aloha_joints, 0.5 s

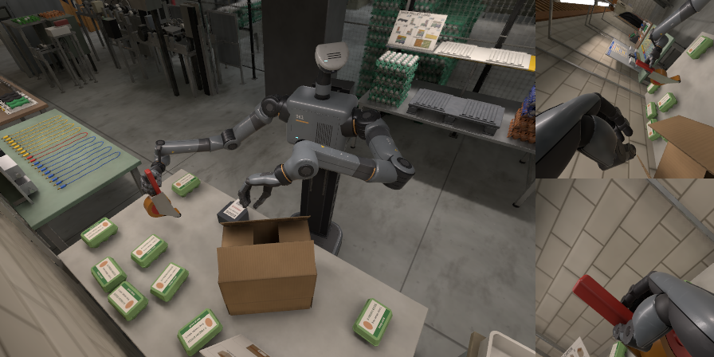R joints 19 42 38 59 105 -70 11, 611 -543 319, 44 90 0, 90 -44 0, 16, tips 17 30 123, 25 63 124, 6 63 124, -14 62 121. L joints 75 50 -47 100 87 -54 -25, 645 -22 493, 44 -18 -88, -10 96 -25, 11, tips 17 -33 124, 25 -60 124, 6 -61 125, -14 -61 121. Torso joints 747. Base. Camera 1144 313 1154, -64 -35 -68, -45 89 -4
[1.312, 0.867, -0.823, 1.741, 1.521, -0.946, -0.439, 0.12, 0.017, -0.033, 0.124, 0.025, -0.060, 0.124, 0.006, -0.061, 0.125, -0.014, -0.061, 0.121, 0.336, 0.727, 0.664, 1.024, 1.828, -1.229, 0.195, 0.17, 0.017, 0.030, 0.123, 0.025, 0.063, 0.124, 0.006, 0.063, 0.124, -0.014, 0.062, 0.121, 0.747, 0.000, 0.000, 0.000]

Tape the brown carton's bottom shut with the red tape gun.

[1.312, 0.869, -0.822, 1.744, 1.521, -0.946, -0.437, 0.12, 0.017, -0.033, 0.124, 0.025, -0.061, 0.125, 0.006, -0.060, 0.125, -0.014, -0.060, 0.121, 0.330, 0.727, 0.667, 1.033, 1.831, -1.229, 0.198, 0.01, 0.018, 0.055, 0.114, 0.024, 0.047, 0.119, 0.006, 0.055, 0.121, -0.014, 0.057, 0.119, 0.747, -0.001, 0.000, 0.107]
